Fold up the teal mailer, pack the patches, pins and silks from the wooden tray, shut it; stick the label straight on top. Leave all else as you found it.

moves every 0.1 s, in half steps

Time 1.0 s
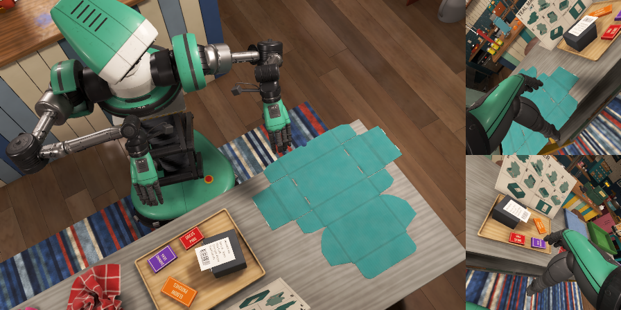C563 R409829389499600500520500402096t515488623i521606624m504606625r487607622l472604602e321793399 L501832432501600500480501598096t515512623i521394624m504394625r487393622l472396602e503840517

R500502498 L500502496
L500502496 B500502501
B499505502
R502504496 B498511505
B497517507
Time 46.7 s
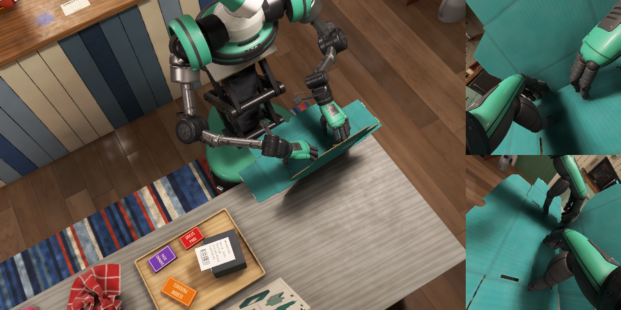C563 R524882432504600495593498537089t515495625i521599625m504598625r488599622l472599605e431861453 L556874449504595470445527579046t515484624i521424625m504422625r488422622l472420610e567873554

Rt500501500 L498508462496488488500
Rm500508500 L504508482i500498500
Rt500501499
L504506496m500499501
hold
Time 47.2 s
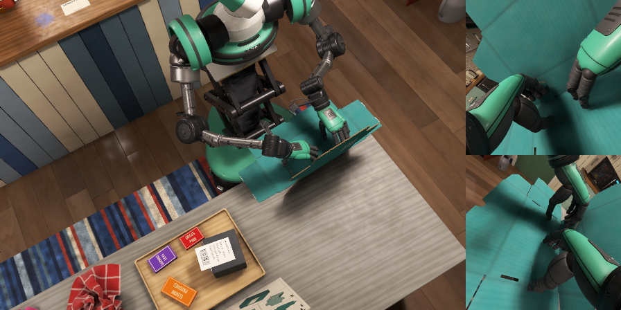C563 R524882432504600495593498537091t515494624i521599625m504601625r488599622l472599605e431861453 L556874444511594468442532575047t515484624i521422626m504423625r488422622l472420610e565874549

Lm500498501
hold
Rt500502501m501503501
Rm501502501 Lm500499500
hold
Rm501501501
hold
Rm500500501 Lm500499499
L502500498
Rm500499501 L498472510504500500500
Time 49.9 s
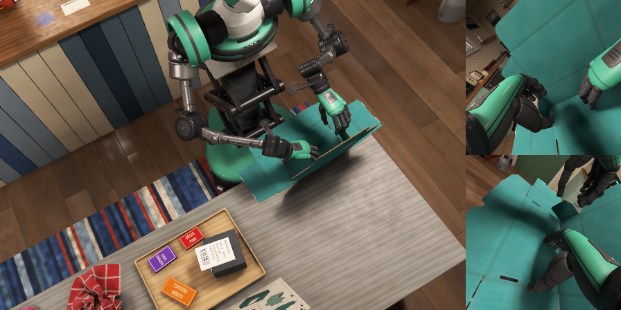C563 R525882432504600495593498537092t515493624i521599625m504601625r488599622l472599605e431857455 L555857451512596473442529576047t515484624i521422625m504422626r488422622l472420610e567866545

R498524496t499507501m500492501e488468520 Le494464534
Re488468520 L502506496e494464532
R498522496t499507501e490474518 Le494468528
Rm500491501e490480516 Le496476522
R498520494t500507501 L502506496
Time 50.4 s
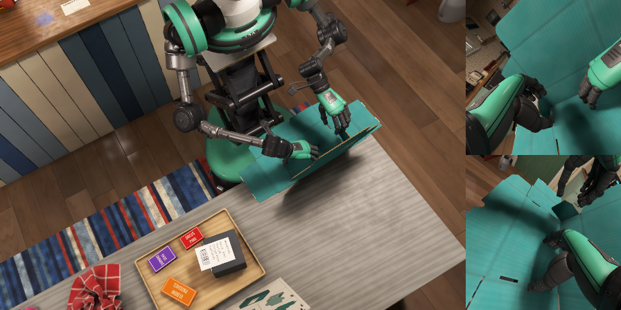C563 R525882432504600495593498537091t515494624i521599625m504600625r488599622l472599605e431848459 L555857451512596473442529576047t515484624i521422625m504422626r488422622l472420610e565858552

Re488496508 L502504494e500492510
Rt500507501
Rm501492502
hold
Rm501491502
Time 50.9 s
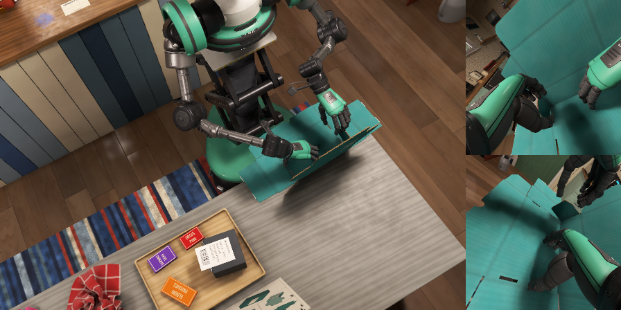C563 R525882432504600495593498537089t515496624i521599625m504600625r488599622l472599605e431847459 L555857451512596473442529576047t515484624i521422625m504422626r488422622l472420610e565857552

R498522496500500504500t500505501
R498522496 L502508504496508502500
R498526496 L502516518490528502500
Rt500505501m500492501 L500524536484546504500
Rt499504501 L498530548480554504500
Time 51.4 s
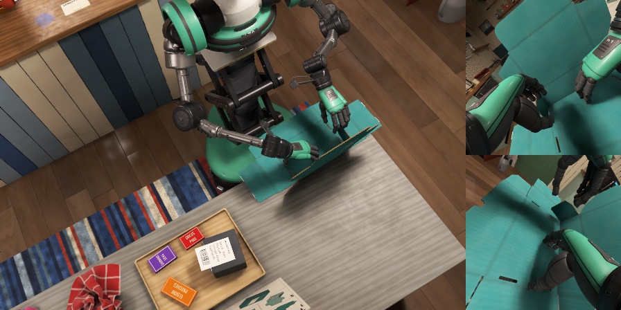C563 R525882432505600495593497537089t515496624i521599625m504599626r488599622l472599605e431847459 L555858454508594468451532581047t515484624i521422625m504422626r488422622l472420610e569855564

L488536556478554506500
R496526494 L476546566476552506500
Rt500505501 L464552574478544506500
L452554582482536506500
Rm501494501 L446546580484528504500
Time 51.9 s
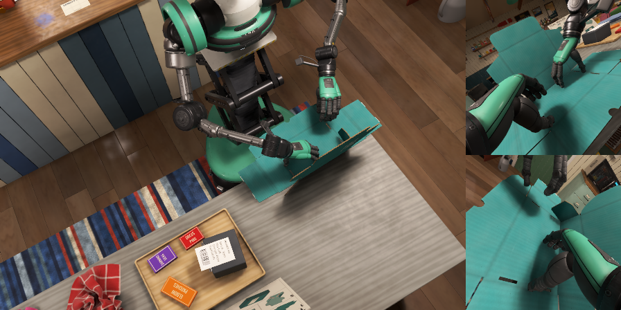C563 R525882433505600495593498537089t515495625i521599625m504598625r488599622l472599605e431848459 L548868470488586451486547587047t515484624i521422625m504422626r488422622l472420610e577839596

L450536572488520500500
L460530562490514498500
L468534552494508496500
Rm501494501 L478542540492504496500
Rt500504501 L490544520488502498500
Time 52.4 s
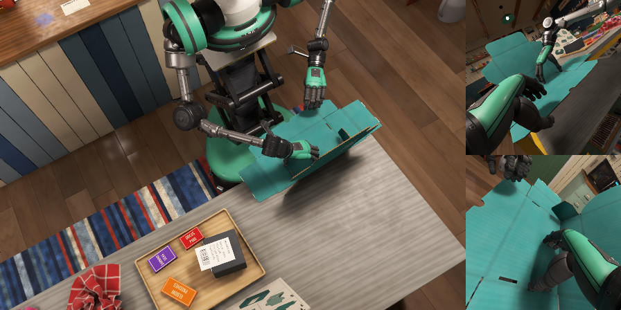C563 R525882432504600495593498537089t515495625i521599625m504598625r488599622l472599605e431847459 L537876488482582445500556583047t515484624i521422625m504422626r488422622l472420610e567835613

L498540496486502498500
Rm501494502 L502526468488500498500
L504508452486500502500
Rm500495502 L508492452478506506500
L508478464476510506500
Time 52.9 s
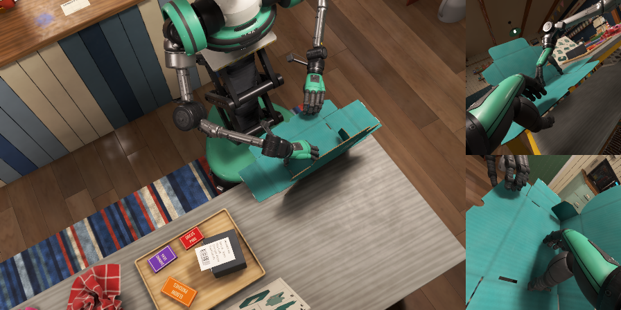C563 R525882432504600495593498537089t515495625i521599625m504599625r488599622l472599605e431847459 L536881484482574435501566575047t515484624i521422625m504422626r488422622l472420610e560843611

Rt500503500 L506466478482508504500
L506452480490508502500
Rt500502500 L510444474498510498500t500497500
L516442460504512494500t500494500
L520448448510510492500t499491500
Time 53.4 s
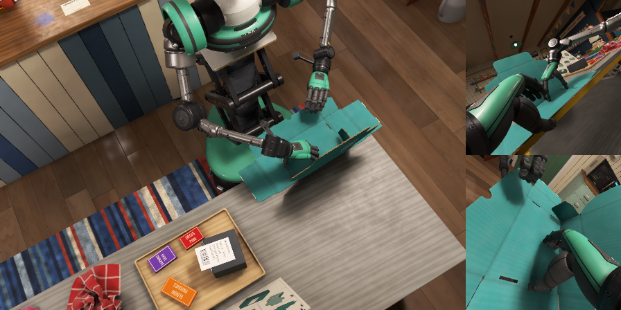C563 R525882432505600495593498537089t515495624i521599625m503599625r488599622l472599605e431847459 L538868478475567430507573568053t516491624i521422625m504422626r488422622l472420610e570839606

Rm501495501 L524458440514508490500t499490500
L526474436514508488500t498489500
L528490434516506488500t498488500
L530506434516504486500t498489499e546462432
Rt501502501m502496502 L528520436516504486500t497490499e532476438
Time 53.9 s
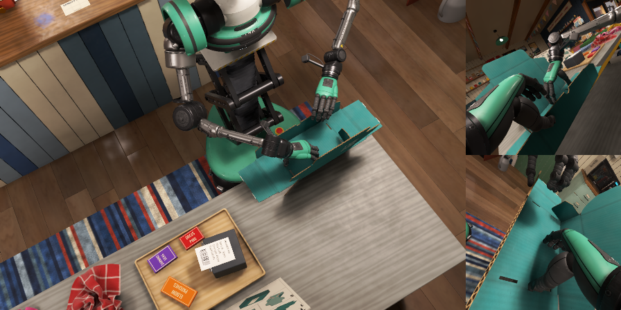C563 R525882432504600495593498537089t515495624i521599625m503599625r488599622l472599605e431847459 L544862465479577440518563575047t516484625i521422625m504422626r488422622l472420610e589827587

L522536442518506486500e522486444
L518540454516506486500t497494499
Rt500501500 L512530470510504490500t497497499
L508518486
Rm501496501 L506510492t498500500
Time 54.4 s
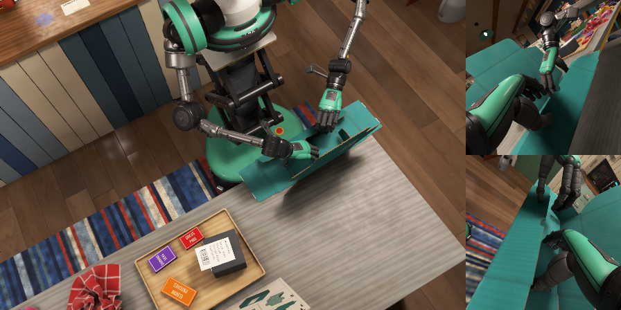C563 R525882432505600495593498537089t515496625i521599625m504599625r488599622l472599605e431848459 L546867458484584449526554580042t515479624i521422625m504422626r488422622l472420610e592825576

Lt498501500
Rt500500501 Lt498503501
L506516492t498504501
L506528490
Rt500499499m501497501 L506538490t498505500
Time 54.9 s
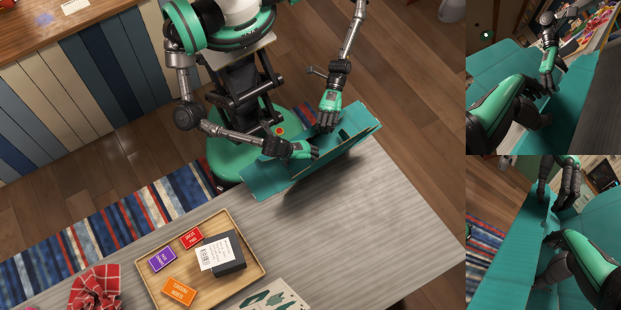C563 R525882432504600494593498537088t515496625i521599625m504599625r488599622l472599605e431847459 L547868457484584448526554580040t514478624i521422625m504422626r488422622l472420610e592825576

L508544490t499507501
Rm502497501 L508544488t500510501
Lt500513502
Lt501516502
Rt502499500 Lt501518502
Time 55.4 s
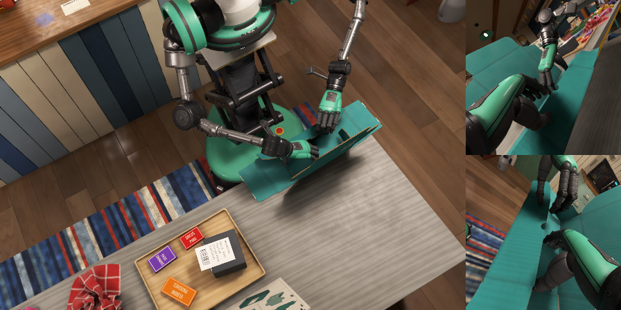C563 R525882433505600494593498537089t514495624i521599625m503599625r488599622l472599605e431848459 L547870458484584448526554580037t514475623i521422625m504422626r488422622l472420610e592826576

Rm503498501 Lt501520502
Lt500521502
L506532490t499521502
Lt497521502
Rm503497502 Lt496520501
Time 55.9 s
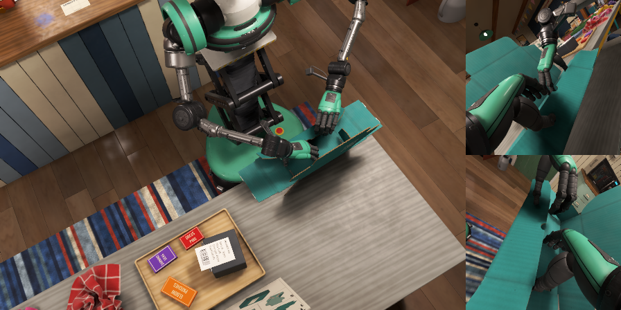C563 R525882432504600494593498537089t515496624i521599625m503599625r488599622l472599605e431848459 L546870457484584449526554580046t519483625i521422625m504422626r488422622l472420610e592826575

Rt502498500 Lt495518500
Lt493517500
Rt502497500m503497501 Lt492514499
Lt490511499
Lt489508499
Lt488507499
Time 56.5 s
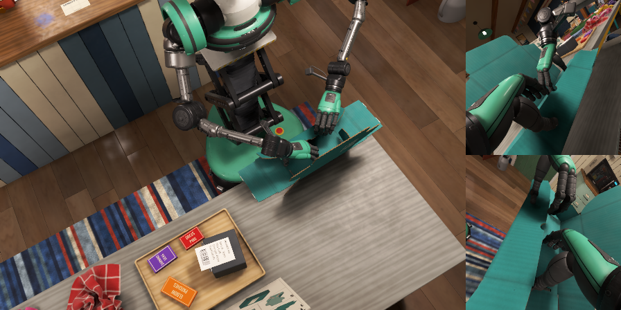C563 R525882432505600494593498537089t515496625i521599625m504599625r488599622l472599605e431848459 L546870458484585449526553581053t520491625i521422625m504422626r488422622l472420610e592826575

Rt501496499 Lt487505499
Lt487504499
Rm503498501 Lt486503499
Rt502496499 Lt486503499
Lt487503499
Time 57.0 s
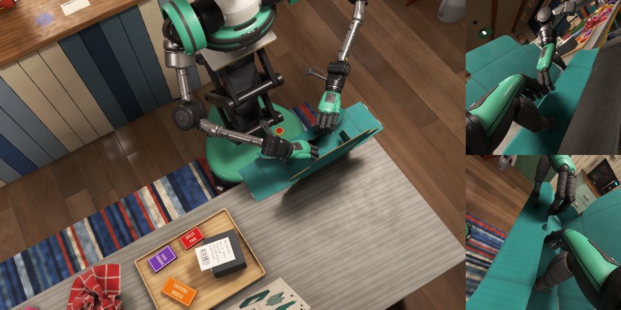C563 R525882432505600494593498537089t515495625i521599625m505598625r488599622l472599605e431848459 L546871458484585449526553581051t516488625i521422625m504422626r488422622l472420610e592827575

Lt489503499
Rm501499501
Lt491503499
Rm500499501 L512522490500500500500t492504499
Lt493504499
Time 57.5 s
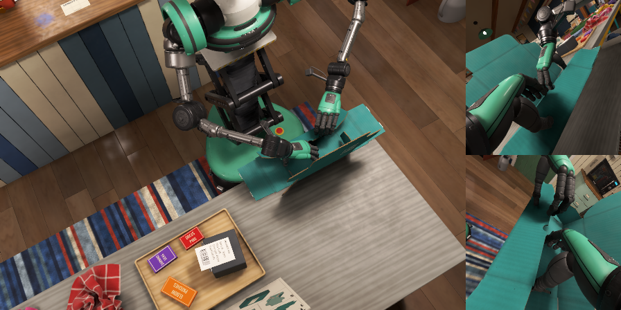C563 R525882432505600495593498537090t515494624i521599625m505598625r488599622l472599605e431848459 L546871457484585449526553581047t512485624i521422625m504422626r488422622l472420610e591827575

Rm501500501
Rm501500501 Lt495504500
L510520490
Rm500500501
Lt496504501
Rm500501501
Rm500501502 Lt497505501
hold
Lt497505500
Rm501502501 Lt498505500
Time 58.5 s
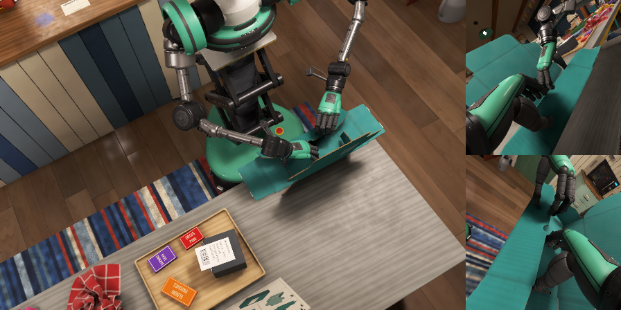C563 R525882432505600495593497537090t515494624i521599625m504598625r488599622l472599605e431848459 L546871457484584449526554580047t513484624i521422625m504422626r488422622l472420610e591827575

hold
hold
Lt498504500
Lt499504500
Rm500503501
hold
hold
Lt499504501
hold
hold
Rm500504501
Lt500504500
hold
Rt502497500
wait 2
Rt502497499m500505501
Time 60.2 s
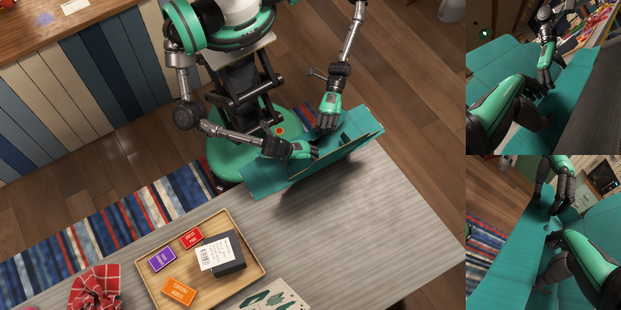C563 R525882432505600495593498537089t515495625i521599625m504598625r488599622l472599605e431848459 L547871457484585449526553580047t515484624i521422625m504422626r488422622l472420610e591827575

hold
Rt502496498 L506518490
L508500484506500498500
L508478480512502496500
Rm500505500 L510466486508508500500
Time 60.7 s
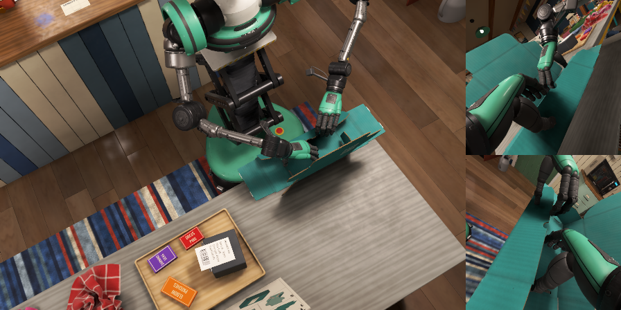C563 R525882432505600495593497537090t515494624i521599625m504599625r488599622l472599605e431848459 L547869456485587452527550582051t517488625i521422625m504422626r488422622l472420610e593824573

L510468502500512508500t498499500
Rt502497500 L506478524492508514500t497497500
L502488524492504512500t497496500
Lt498496500
Rt501497500 Lt498496500
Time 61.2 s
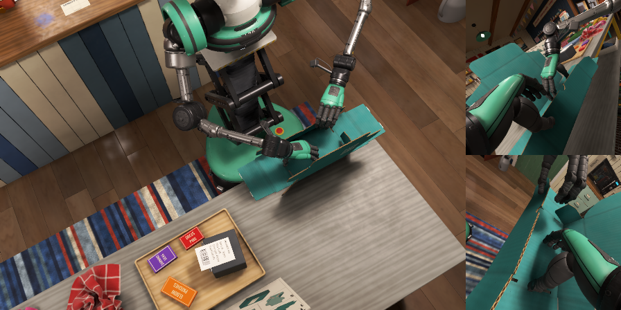C563 R525882432504600495593498537090t515495624i521599625m504599625r488599622l472599605e431847459 L546863460477584450528555579049t515487625i521422625m504422626r488422622l472420610e595816576

L506506494
Lt499496500
R502506494500500500500m499505501 L508504494
Rt501496499
Lt500497499
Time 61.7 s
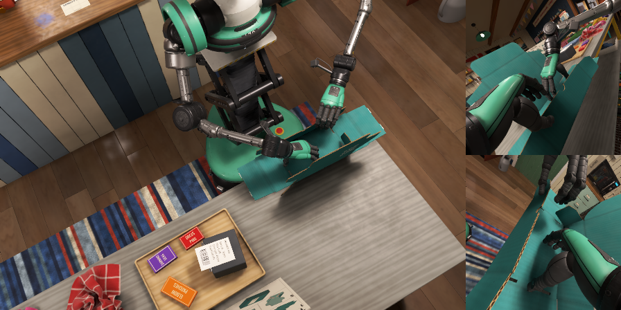C563 R525882432505600495593498538094t516493624i521599625m504603626r488599622l472599605e431848459 L547863460477584451528554579046t514484625i521422625m504422626r488422622l472420610e595815576

R502506496m500498500
Rm500497500
Rt500501500m501496500
Lt501500500
Rt499502500m501497499 Lt500501500
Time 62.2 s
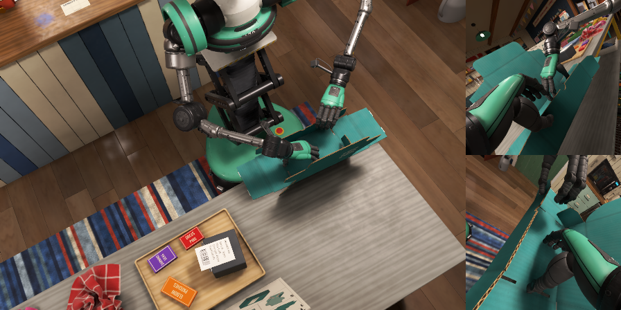C563 R525882432504600495593498538094t516491624i521599625m504601625r488599622l472599605e431847459 L547863460477584451528554579045t515482624i521422625m504422626r488422622l472420610e595815576

Rt499503501m501497500 Lt500501500
R498512498502500502500m500497500 L498502516496500504500t500501500
R498524498502502504500t499503501 L490498544490502510500
R496530498502502506500t499504500 L486498556488502512500
R496530498 L494498534492502508500
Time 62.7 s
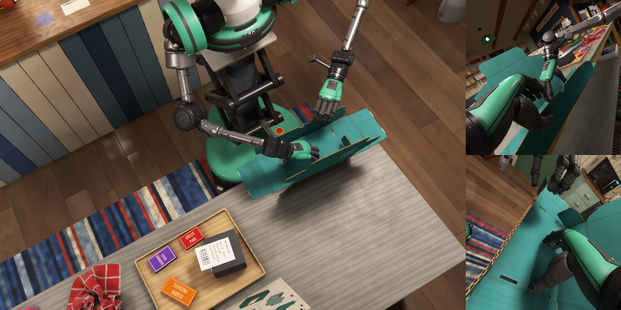C563 R525882432504600495593499537093t514492624i521600625m504599624r488599622l472599605e431847459 L544862467473580446526560576046t515483624i521422625m504422626r488422622l472420610e594816584

Rt501505501i500499501
Ri501499501m501498502
R496530496t502506502m502497502
Rt502506501i501499500 L510506494500500502500t500502501i500499500m500499500r500499500l500498500
Rt502507501m501497502 L538520510488496512500t500508501i500493500m500493500r500493500l500493500
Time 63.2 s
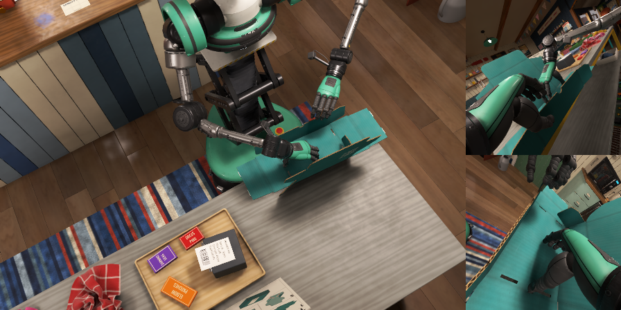C563 R525882432504600495593498537092t514492624i521600625m504600624r488599622l472599605e431847459 L543862469471578445525562575047t515484624i521422625m504422626r488422622l472420610e593816585

Ri500498500 L574536528474490522500t500509500i500491500m500491500r500491500l501494500
L596544536474486524500
Rt503507502m501496503 L598540526484484520500l500497500
Rt503508502 L584528504496488516500
L566520484504494512500
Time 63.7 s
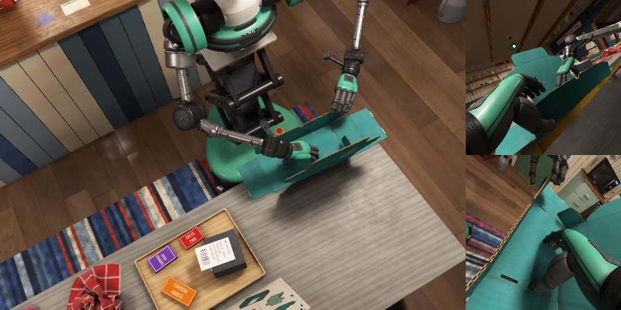C563 R525882432504600495593498537092t514493624i521599625m504600625r488599622l472599605e431847459 L560868475466564431509575565064t515492624i521413625m504414626r488413622l473412609e592815591

Rt503509502i500501500 L548510458504506504500
Ri500501500 L538506438504514494500
Rt504509502m501495502 L524504428500520488500
L512502426498520486500
Rm501495501 L494502428496520486500
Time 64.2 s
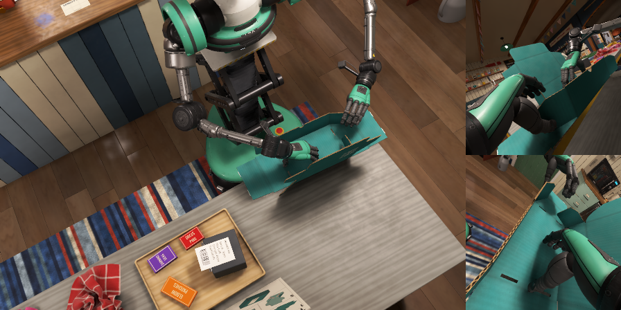C563 R525882432504600495593498537092t514493624i521599625m504600626r488599622l472599605e431847459 L569869463461566436518574565065t516493624i521413625m504413626r488413622l473411609e593820580

L480502430496520486500
Rt504510502 L468504438502520488500
Rm501494501 L460506444508518490500
L450504458514518496500
Rt504511502 L440502472518518500500
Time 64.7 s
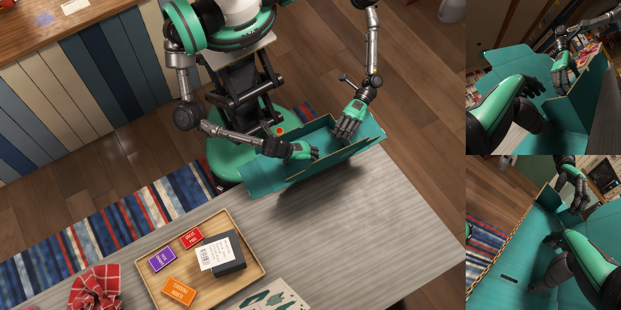C563 R525882432504600495593498537092t514493624i521599625m504600625r488599622l472599605e431847459 L560868449457571445535570563065t515494624i521413625m504413626r488413622l473411609e594822564

Rm501494502 L438500488520518500500t499498501
L436500502520518500500
Rt504512502 L440502516516518498500
Rm501493502 L450506522514516498500t501498500
L470506516510512498500t502499500e508472506
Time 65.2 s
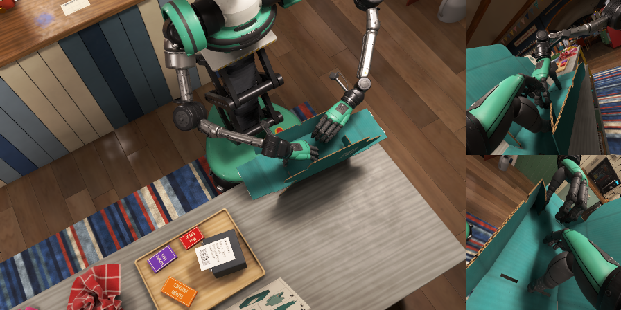C563 R525882432504600495593498537092t515493624i521599625m504600625r488599622l472599605e431847459 L544868452451579463546560566064t513492625i521413625m504413626r488413622l473411609e595816557

Rt505512502
Rm501492502 L502504498t503500500
hold
Rt505513502 Lt503501499
Rm501491502
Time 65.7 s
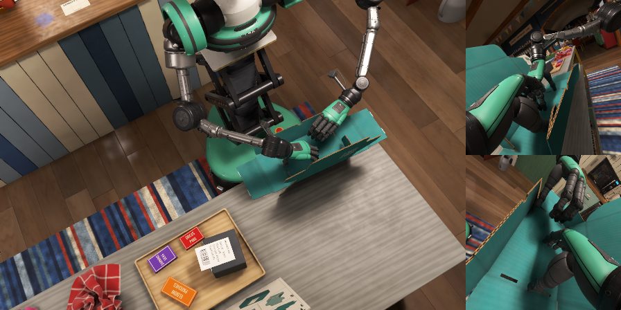C563 R525882432504600495593498537091t515494624i521599625m504600625r488599622l472599605e431847459 L542868453450580466548558566063t515492625i521413625m504413626r488413622l473411609e596814557

hold
Rt504512502
Lt501501500
hold
Lt501502501
Rt503510502
Lt500502501
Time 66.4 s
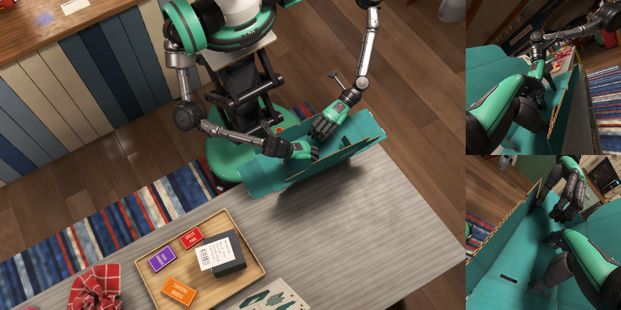C563 R525882432504600495593499537088t516496625i521599625m504600625r488599622l472599605e431847459 L542868453450580466548558566065t516493625i521413625m504413626r488413622l473411609e596814557

Rm501491501 L504504494t500501500
Rt503509501 L512478486
Rt503508501 L526444480t500501499
Rt502508501 L534418478500498498500
L536414484t500500499
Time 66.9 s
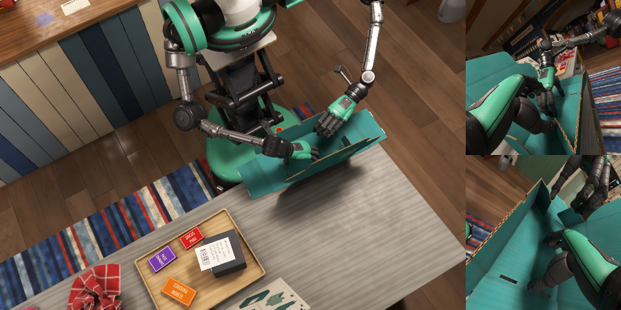C563 R525882432503600495593499537089t516495625i521599625m504599625r488599622l472599605e431847459 L546858451451580465547558566066t515494624i521413625m504413626r488413622l473411609e597809557

L524440490500498500500t500499500
Rt502508501 L514476494
Rm501492502
L502506492500500500500
Rt502507502
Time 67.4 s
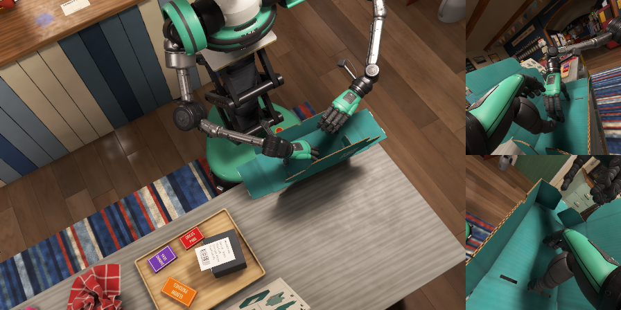C563 R525882432504600495593499537089t515495624i521599625m504599625r488599622l472599605e431847459 L549849451451580465547558566065t516493624i521413625m504413626r488413622l473411609e598805559

L502506494
hold
hold
L538506464488510500500t499495500i500504500m500505500r500504500l500503500
Rt501506501 L570506436474520500500t499494500i500505500r500505500l500508500
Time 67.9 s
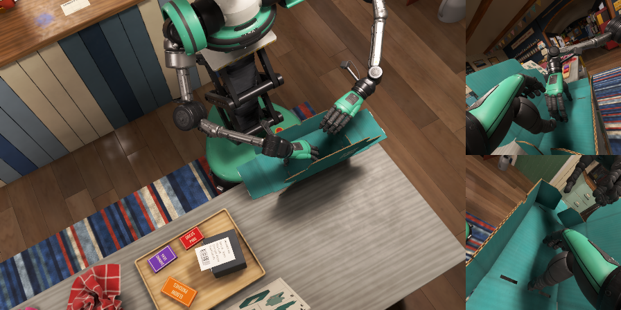C563 R525882432504600495593498537088t515496625i521599625m504599626r488599622l472599605e431847459 L550849449451579463549560564063t515492624i521414625m504414626r488413622l473412610e597806557

Rt502505500m501492501 L584512424466526500500m500505500r500505500l500503500
L572518434464524500500t500495500i500505500m500505500r500505500l500503499
Rt501505500m501493501 L550528452466522500500t500499500i500501500m500501499r500504500l500502500
Rt501505501 L530538472468518500500t501490499i500505499m500503499r500503500
L510542492474514500500t500499500i500502500m500502500
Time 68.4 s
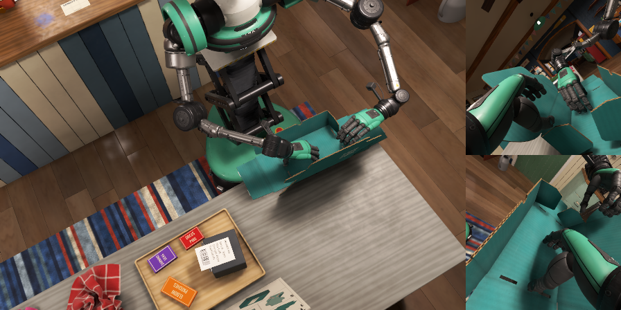C563 R525882432504600495593498537089t515495624i521599625m504598625r488599622l472599605e431847459 L565853437442565451559575530046t515482624i521422625m504421625r488421622l473419609e590818538

L496540508478512500500t501492500i500505500m500503500
L488536518482510498500t500502500i500500501m500501500
L484532520486508498500t500504501
Rm501494501 L492522510492506500500t499507501i500499500
L498512500t499508501
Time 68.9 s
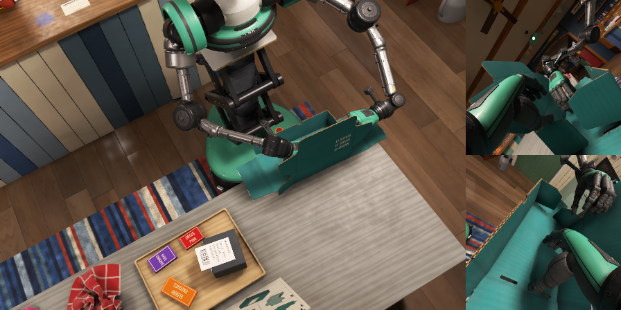C563 R525882432504600495593499537089t515495624i521599625m503598625r488599622l472599605e431847459 L561858441439559448562577516042t515480624i521422626m504423625r488421622l473419610e588823539

L502494494t500508500
L504478496504502500500t500508500
Rm502494502 L502470506506502502500
L498472520506500504500t500499500
L494480536508498506500e532472570
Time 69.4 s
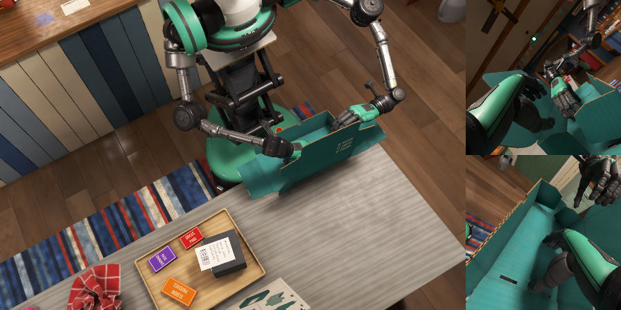C563 R525882432504600495593499537089t515495624i521599625m504599625r488599622l472599605e431847459 L561853444438560450561577517050t514487624i521423625m504423625r488421622l473419610e591820543

L492486550510498506500t501497500
Rm501494502 L488496558514498508500
L486504558514496508500
Rm501495502 L488522542512496506500
L490536522508496506500
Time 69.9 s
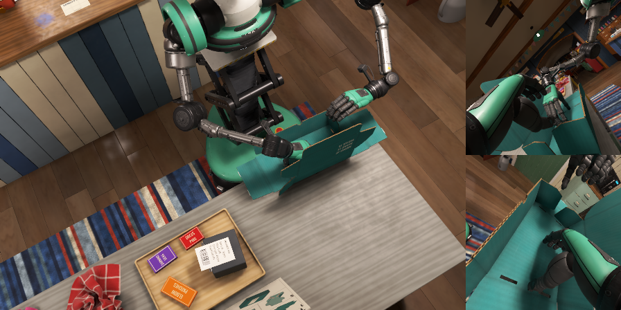C563 R525882432504600495593498537089t515495624i521599625m504599625r488599622l472599605e431848459 L557852459436561454556578527047t515485624i521423625m504423625r488421622l473419610e596816559

Rt501505501 L494540496
Rm502495501 L498536478
L500534466
Rt501506501 L502534464t501506501
L502526474t502509501
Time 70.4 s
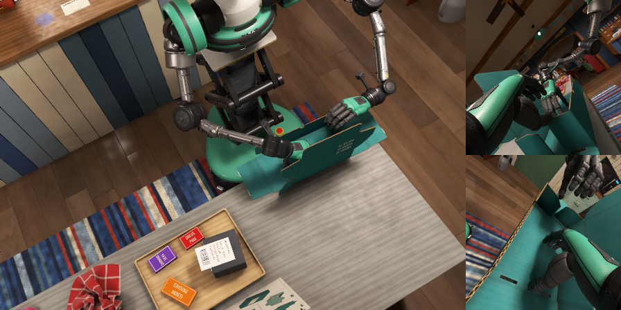C563 R525882432504600495593499537089t515495624i521599625m504599625r488599622l472599605e431848459 L556858454435561454555579527039t512477623i521423625m504423625r488421622l473419610e594820555

Rt501506502 L502514486t503511501
L502490494t504512501
L502472496t505513501
L504474494t505511501
Lt502503500
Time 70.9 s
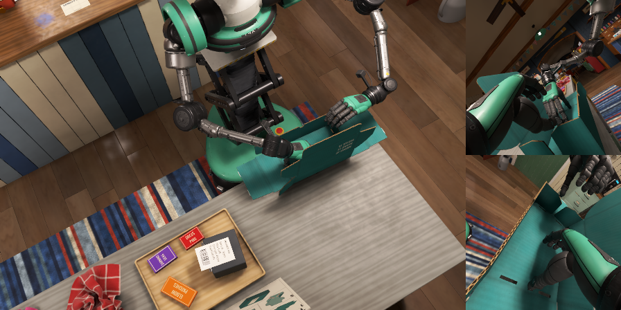C563 R525882432503600495593499537088t515496625i521599625m504599625r488599622l472599605e431848459 L556853454436561454555579528053t517490625i521423625m504423625r488421622l473419610e594818555

Lt499496500
Rt501505500 Lt498494500
Rt501504500
hold
Rt501504500m501495502
hold
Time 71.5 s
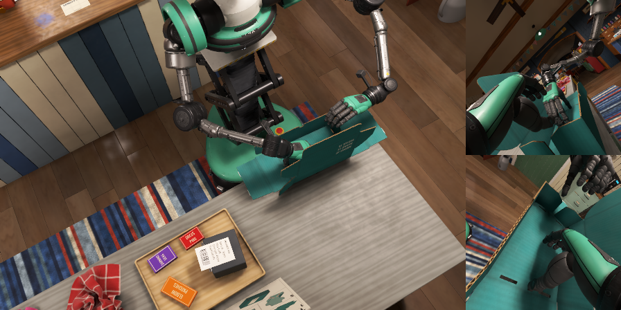C563 R525882432504600495593499537089t515495624i521599625m504599625r488599622l472599605e431848459 L556853454436561454555579528047t515485625i521423625m504423625r488421622l473419610e594818555

Rt501504501 L502506492
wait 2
Rt501503501m501496501 L504506494
hold
L510496502502498500500t500505500i500494500m500494500r500495500l500495500
L518478516506494500500t500507500i500492500m500492500r500493500
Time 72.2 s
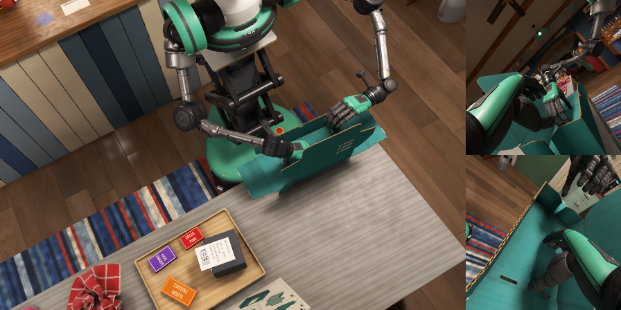C563 R525882432504600495593499537089t515495625i521599625m504599625r488599622l472599605e431848459 L556853454436561454555579528049t515485625i521422626m504422625r488420622l473418610e595818555

L526468530508490500500
L528468538508486502500l500497500
Rt500503500 L530480544506482504500
L530498552504478508500
L530522564500472516500
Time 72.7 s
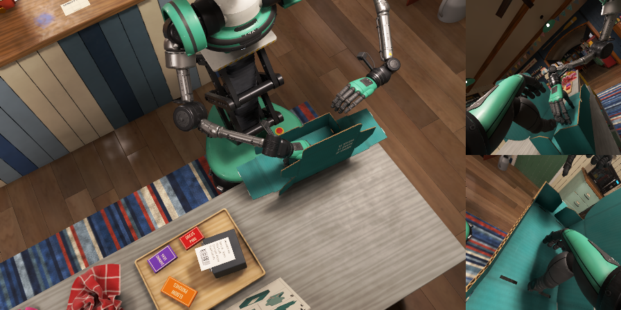C563 R525882432504600495593499537089t515495624i521599625m504599625r488599622l472599605e431848459 L562846464440563450550578538062t515492625i521415625m504415625r488415622l473412610e597811572

Rm501497502 L530548576496462522500
L526566576492456526500
L520574566488456528500
L514578552486456528500
Rt501502501 L510580542486454526500
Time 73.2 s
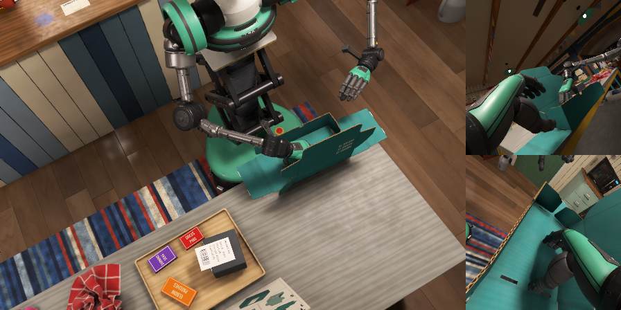C563 R525882432504600495593498537089t515495624i521599625m504599625r488599622l472599605e431848459 L568860483451545425515589543062t515492625i521415625m504415625r488414622l473412610e593810590

L506580532486454526500
Rt501503501 L504582524484454524500
Rm502497501 L502586516486454524500e488562478
L496588510486454524500
L490590494484456524500
